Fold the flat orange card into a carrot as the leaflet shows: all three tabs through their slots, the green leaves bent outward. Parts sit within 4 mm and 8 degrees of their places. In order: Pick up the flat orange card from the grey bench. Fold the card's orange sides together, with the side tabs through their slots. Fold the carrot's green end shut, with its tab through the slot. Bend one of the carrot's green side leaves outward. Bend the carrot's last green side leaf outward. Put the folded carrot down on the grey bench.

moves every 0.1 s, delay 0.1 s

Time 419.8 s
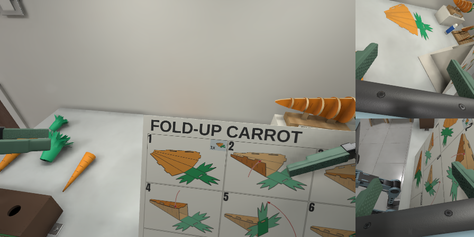C537 R540554273412547499493490599110e628587239 L433560313578540548562462432110e354562222

hold
R500498500 L500498500
R500492500e502490498 L500492500e500492500
R500485500e503481496 L500484500e500484499
R500479499501500500500e503476497 L500478499501500500500e500477499
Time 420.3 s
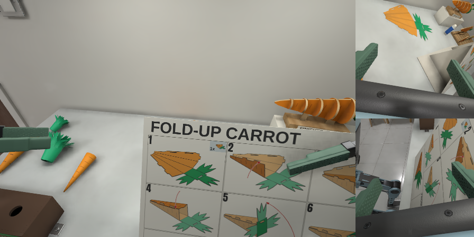C537 R540554274412547499493489599110e628585240 L433559314578540548562462431110e354562223

R500475499e502474501 L500474499e499474499
R500475500e502475501 L500475500e499474500
R500478500e501477499 L500478501e500476500
R500478500e500477499 L500478500e500476499
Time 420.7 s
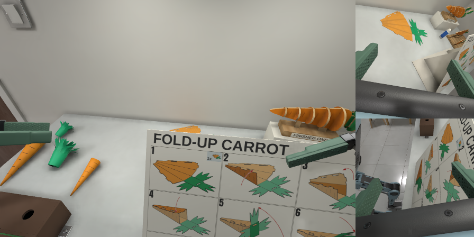C537 R540552276412547499493489599110e629583242 L433557316578539549562462431110e354559225

R500479500e500477498 L500478500e500477499
R500478500e500477498 L500478500e500477499
R500478500e500477498 L500479500e500478499
R500479500e500477497 L500479500e500479499
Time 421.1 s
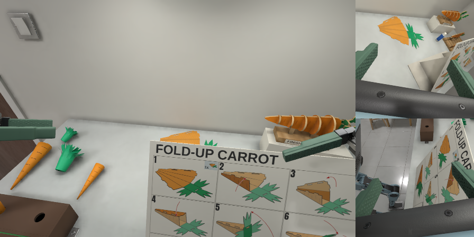C537 R541552278412547499493488599110e629584244 L433558318578539549562462431110e354560227

R500480500e500477496 L500480500e501481500
R500481500e500477495 L500481500e501482500
R500486501e500480492 L500486501e502484499
R500493501499500500500e500486491 L500495501499500500500e502490499
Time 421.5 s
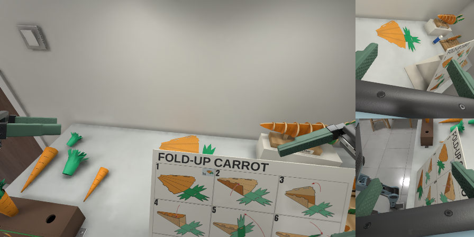C537 R541554282412547499493489599110e629585246 L433559322578539549562462431110e354562231

R500499501e500495495 L500501500
hold
R500500500 L500499500
hold
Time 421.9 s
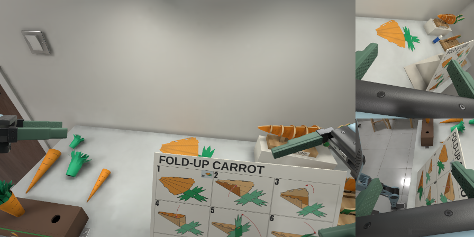C537 R541557284412547499493490599110e629585245 L434563324578540548562461432110e355563232

hold
B500500498
B499502492
B497504482
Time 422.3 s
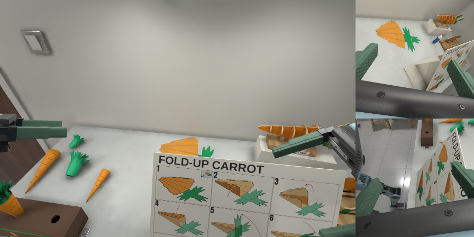C537 R541557284412547499493490599110e629585246 L433562324578540548562461432110e355563232

B496506471
B495508461
B493510452
B492512444
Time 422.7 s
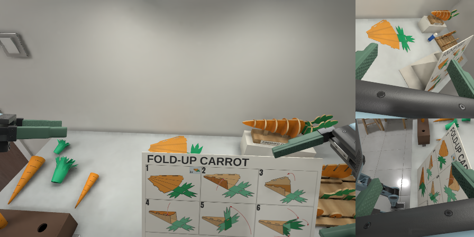C537 R541557284412547499493490599110e629585248 L433562324578540548562461432110e355563230

B492513437
B491515431
B490516427
B490516424
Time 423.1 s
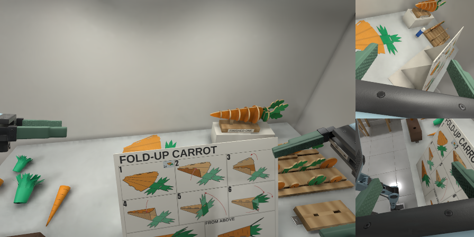C537 R541557284412547499493490599110e629585245 L434562324578540548562461432110e355563232

B490517421
B490517420
B490517422
B490516424
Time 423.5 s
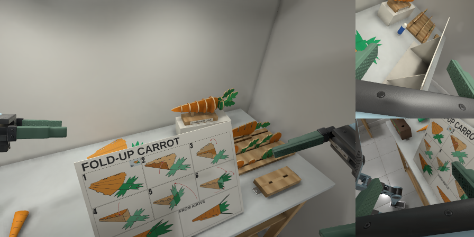C537 R541557284412547499493489599110e629585246 L434562324578540548562461431110e355563233

B490516427
B491515432
B492513438
B493511444
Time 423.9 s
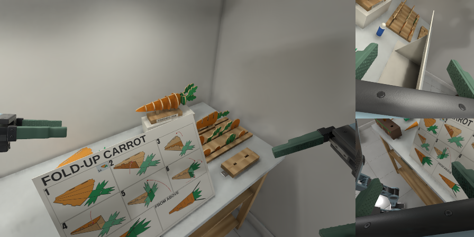C537 R541557284412547499493489599110e629585249 L434562324578539548562461431110e355563230

B493510453
B494508462
B496506471
B498504481
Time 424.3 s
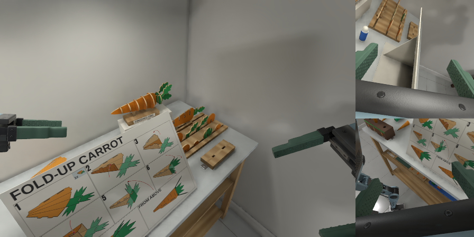C536 R541557284412547499493489599110e630585246 L434562324578539548562461431110e355563233

B499502492
hold
hold
hold
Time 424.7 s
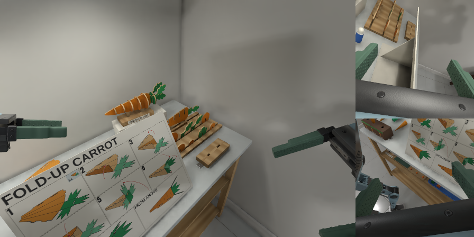C537 R541557284412547499493489599110e629585246 L434562324578539548562461431110e355563233

hold
R494495506501500499460 L489499503499496507474
R489489511503500498460 L477498504499493514500
R487487512503500497460 L468500502499492517500
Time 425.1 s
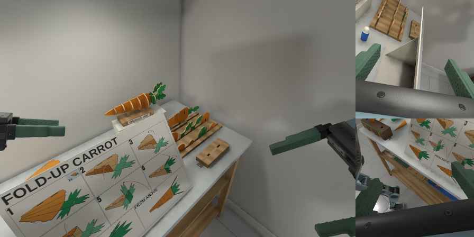C537 R538555286412548500493488599094e628583251 L429562325571547552569468435088e354557231

R487488512503500497460 L465505498500493517500e496438476
R488489511503500497460 L464509493502495514500e501425467
R490490509503500497464 L464512490504497511500e505442466
R490490510502501497500 L462517488505499509500e506464469
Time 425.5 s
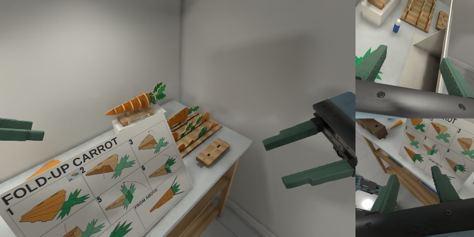C537 R533550291415552502492484598037e623578261 L414566322555560558579485441084e354531219

R488489511502501497500 L461524485506502507500e506478472
R487488512503500497500 L460532484507504506500e503494475
R487488512503500496500 L461537484507506505500
R487487513503500496500 L465541487506508505500
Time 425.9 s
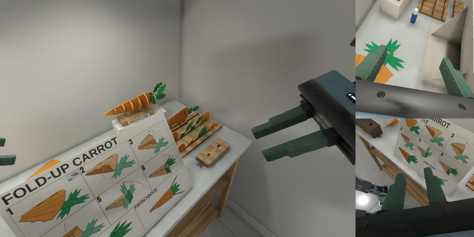C537 R529545295417556504492481598030e619575268 L399576317553559562577497437084e355527210

R486488513503500496500 L470546491504510505500
R487487513503500496500 L473549496503510505500
R487488512503500496500 L477550503501510506500
R487487513503500496500 L481551510499511508500
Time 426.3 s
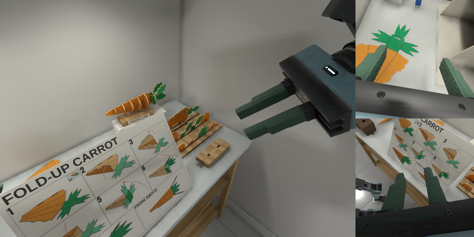C537 R523540301421561506490477597030e613567277 L386596314557558558568506427084e354536209

R487488513502500496500 L486549518496511510500
R487488513503500497500 L491547524493510511500
R487487512503500497500 L495544530490509511500
R488487512503500496500 L498541534489508512500
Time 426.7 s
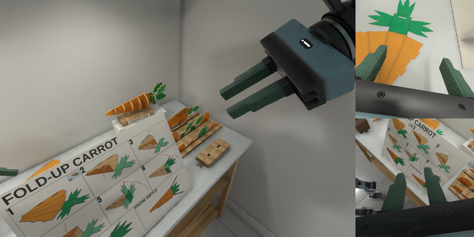C537 R516534307425565509489474596030e604558285 L380619324556572541552508415084e353553229

R487487513503500497500 L500535536488506513500
R488488512503500497500 L502529535488505513500e521526554
R491490509502500498500 L503521529490504511500
R494494506502501499500 L502512520493503508500
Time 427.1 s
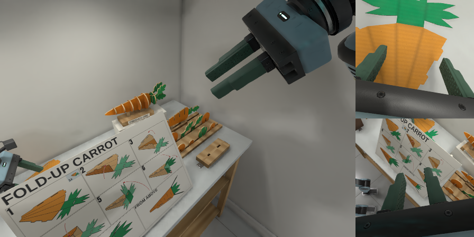C537 R512529311428568511487471595030e598552288 L381631337547585525544502410084e359564247

R497497503 L501505509
R499499500500500500500
hold
hold
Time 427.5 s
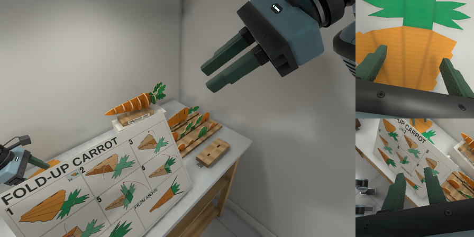C537 R510527312428568512487470595030e596550289 L381633341543588520542500409084e364567255

L501508501
L502516502
L503516502
L502512502
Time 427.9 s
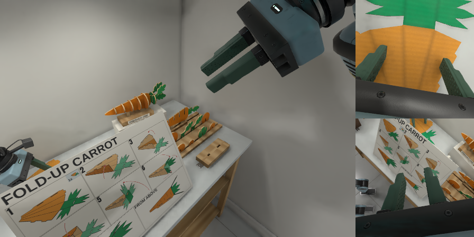C537 R510528312428568512487470595030e596550289 L381638341543588520543500410084e364568256

L501510501
L500508500500499500500
L498505495501493499500
L496504490501488499500
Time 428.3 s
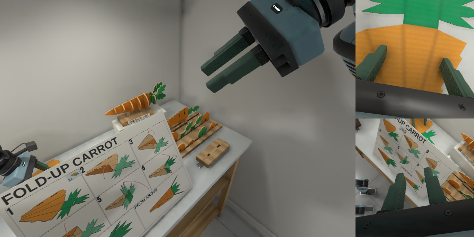C537 R510528312428568512488470595030e596550289 L381641342543588523546500411084e365570256

L495504486501486499500
L495504486502485499500
L495504486502485499500
L495504486501486499500
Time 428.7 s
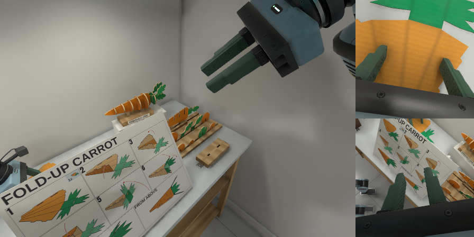C537 R510528312428568512487470595030e596550289 L380641337539586532563501422084e360567248

L494504486501486499500
L494504486502486499500
L494504486502485499500
L495503486501487499521
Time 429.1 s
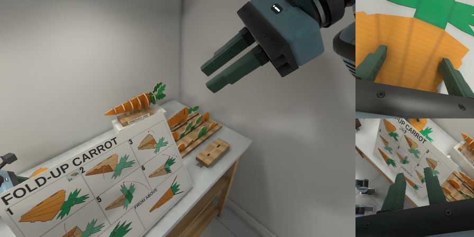C537 R510528312428568512487470595030e596550289 L377641332534584542578500438084e356563240

L497498490
L499492494500502500500
L502490496502510500500
L502492494502515499500
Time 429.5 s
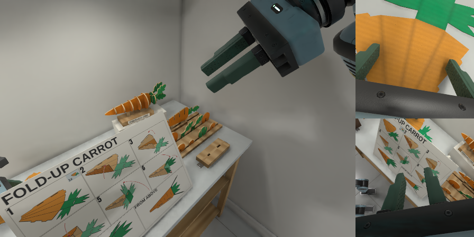C537 R510527312428568512487470595030e596550289 L377639328533583545581500441105e355559235

L502494493502516498500
L503495494502516498500
L502496495502513499500
L502497496501510500500
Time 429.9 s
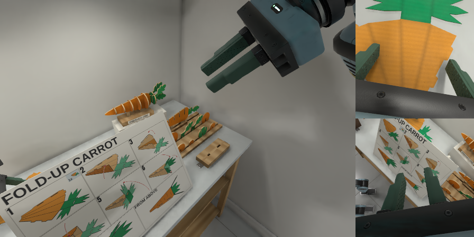C537 R510527312428568512487470595030e596550289 L378636326544581539565501424105e355559234

L501498498500505500500
hold
hold
hold
L502504501498506504500
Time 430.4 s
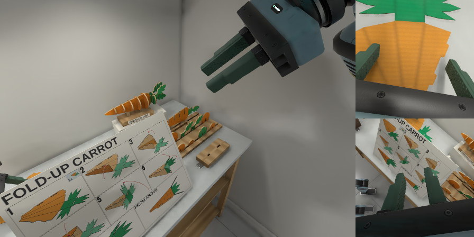C537 R510527312428568512487470595030e596550289 L378635325547581536560501420105e355559235

L504508502495512509500
L506509503494514511500
L506509503494513510500
L504507502495510508500
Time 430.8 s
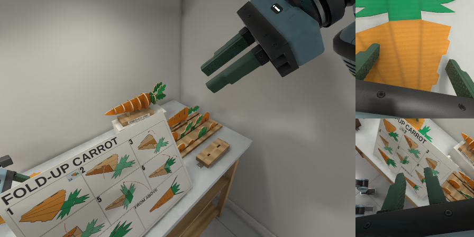C537 R510528312428568512488470595030e596550289 L380638326541588523546502411105e357563242

L503505501497508506500
L501507500
L500510500499501501500
L500511500
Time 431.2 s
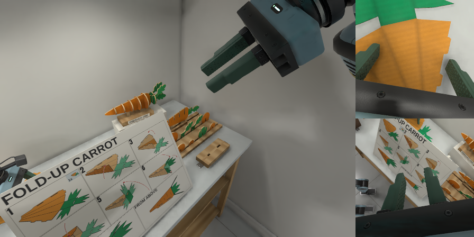C537 R510527312428568512488470595030e596550289 L381641326537592516537501407105e358565245

L500513500
hold
L500514500500500501474
hold
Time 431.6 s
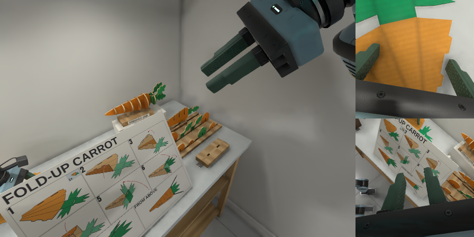C536 R510528313428568512488470595030e596550290 L380642327537592516537501407105e358566246

hold
hold
hold
R498500503
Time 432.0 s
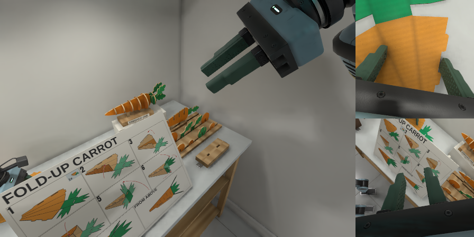C536 R510528313428568512488470595030e596550290 L381642327537592516537501407083e358566246

hold
L500514501500500500506
hold
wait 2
L500513501497500500500
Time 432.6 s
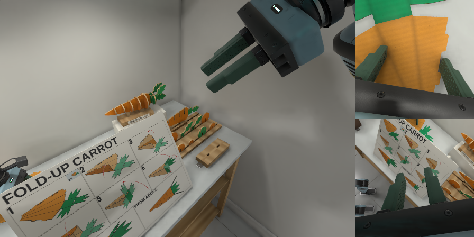C536 R510527313428568512488470595030e596550290 L381641327537592516537501407083e358566246

L500512502495500499500e505503511
L499510501492500497500
L499509501489500496500
L500509501488500496500
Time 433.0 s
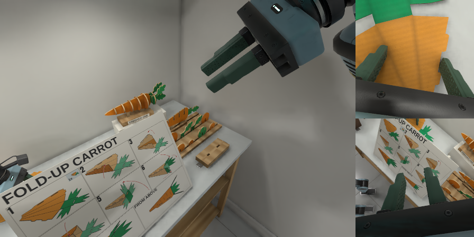C536 R510527313428568512488470595030e596550290 L380641327539591510537494407083e360566249

L500509500488500497500
L500510500490500497500
L501510498491500497500
L501510498
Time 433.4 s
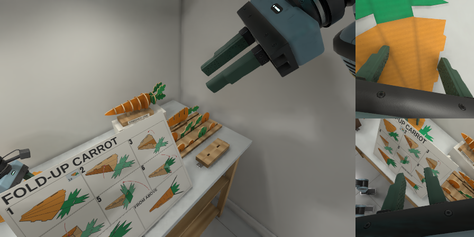C536 R510527313428568512488470595030e596550290 L380640328542591502536485408078e362567253

hold
hold
hold
L501507497
L501503497
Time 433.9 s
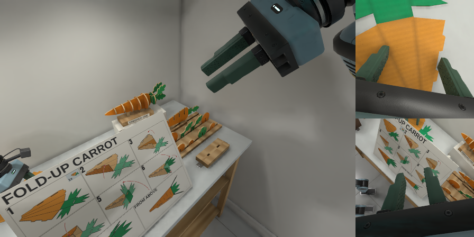C536 R510527313428568512488470595030e596550290 L380640328543590500536483408078e363568255

L501498498
L501495498498500499526
L501496500504499501500
L500500502510499504500
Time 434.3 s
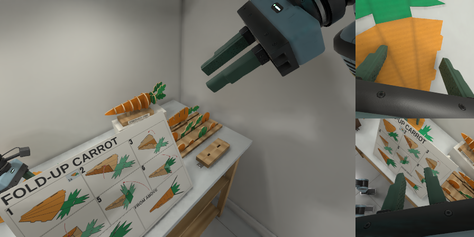C537 R510527312428568512487470595030e596550289 L381638327543590499536482409090e363567254

L499503502512499505500
L500503502512499505500
L500505502508499503500
L500508501
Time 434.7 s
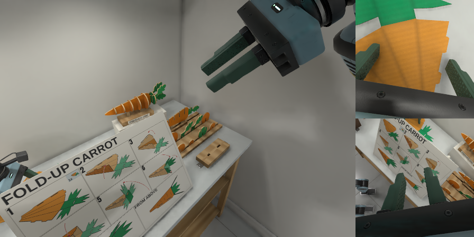C537 R510527312428568512487470595030e596550289 L381639328536592516539501408105e359564246

L500511500
L500511500
L500512499
L500516499
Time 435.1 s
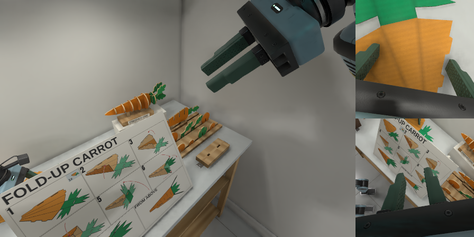C536 R510527313428568512488470595030e596550290 L380642329537592517539501408105e359566247

L500517499
L500517499500500501474
hold
hold
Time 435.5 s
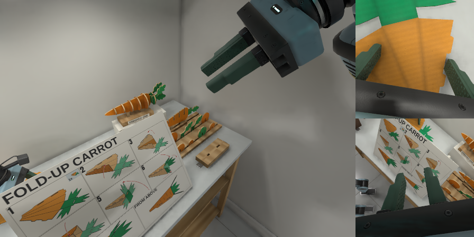C536 R510528313428568512488470595030e596550290 L380642329537591517539501408098e359566248

hold
L499517502499500501500
L499517502
hold
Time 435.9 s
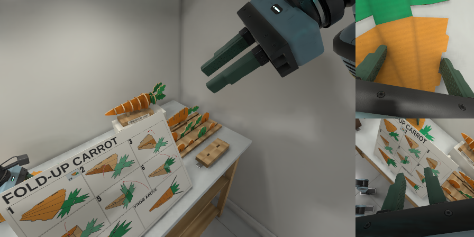C536 R510527313428568512488470595030e596550290 L380642328537591516539501408084e359566247

L499517502500500501505
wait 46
L499517501499500501500
L499516501497500500500
L499515501495500499500
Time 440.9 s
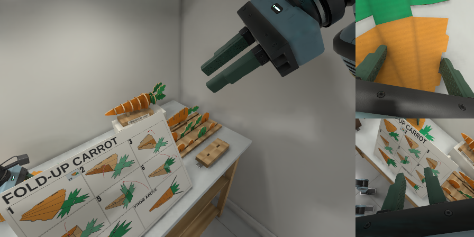C536 R510527313428568512488470594030e596550290 L380642329537591517539501408084e359566247

L499514501492500498500
L500513500489500497500
L499512500487500496500
L500512500487500496500
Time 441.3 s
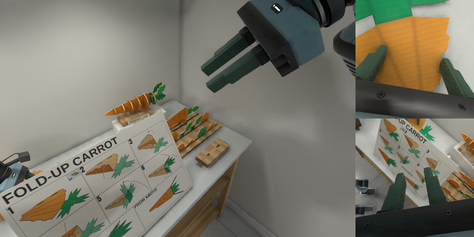C536 R510527313428568512488470594030e596550290 L380641329539591511539494408084e360567250

L500513500489500497500
L500513499491500497500
L500514499493500498500
hold
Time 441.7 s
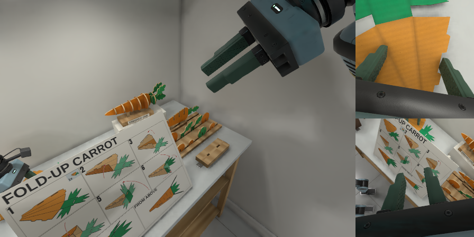C536 R510527313428568512488470595030e596550290 L380640329543590502538485409082e363568255

L501515498
hold
L501514498494500499490
L499511501490500500500
L498507503485501502500
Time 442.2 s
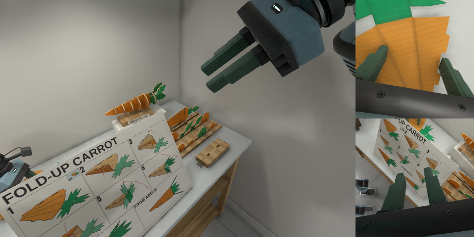C536 R510527313428568512488470595030e596550290 L380639330543590500537482409080e363568256

L498506504484503504492
L497506504486504504492
L496506502492499503500
L495507500498492503500
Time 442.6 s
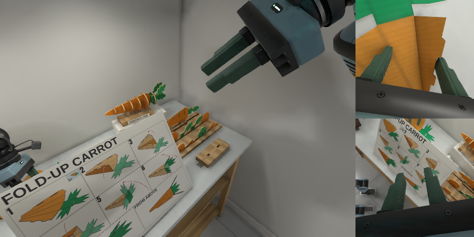C537 R510527312428568512488470595030e596550290 L379638330538590481535466412067e372569267

L493507500500489502500
L491507499500489502486
L490508500502489501500
L492507501504490500492
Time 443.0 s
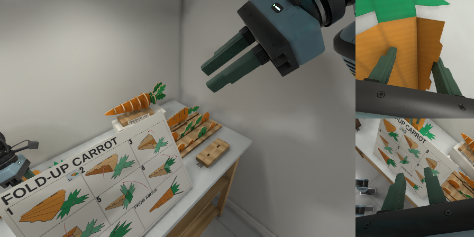C537 R510527312428568512488470595030e596550289 L377639331539592488548469418055e370569265

L492506500504490499500
L495505499503490497491
L498505496505492497500
L503505493507495498479
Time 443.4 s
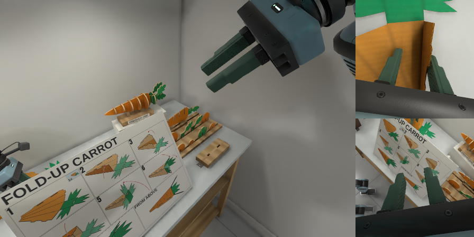C537 R510527312428568512488470595030e596550289 L375640332542591501558474423039e366569259

L506505489508497498500
L509505488508498498484
L508504490509499501500
L506504493510499503490
